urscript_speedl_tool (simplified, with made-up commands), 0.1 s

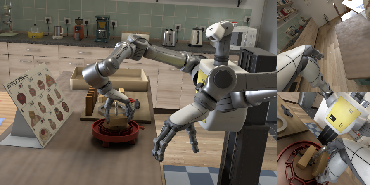R -60 510 1207, 0 100 1, 94 0 33, 73, tips 12 7 134, 25 96 136, 7 96 135, -11 90 131. L 130 414 770, 0 100 0, 92 0 38, 104, tips 9 10 133, 25 -112 135, 6 -113 135, -11 -113 131. Camera 625, 2 31 95, 100 -6 0

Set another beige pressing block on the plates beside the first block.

right: speedl(in_tool([0.025, 0.004, 0.027, 0.00, 0.00, 0.00]), a=5)
right: rq_move(112)
right: set_thumb([0.000, 0.000, 0.000])
right: set_index([0.000, 0.000, 0.000])
right: set_middle([0.000, 0.000, 0.000])
right: set_ring([0.000, 0.000, 0.000])
left: speedl(in_tool([0.000, 0.000, 0.000, 0.00, 0.00, 0.00]), a=5)
left: rq_move(0)
left: set_thumb([0.000, 0.000, 0.000])
left: set_index([0.000, 0.000, 0.000])
left: set_middle([0.000, 0.000, 0.000])
left: set_ring([0.000, 0.000, 0.000])
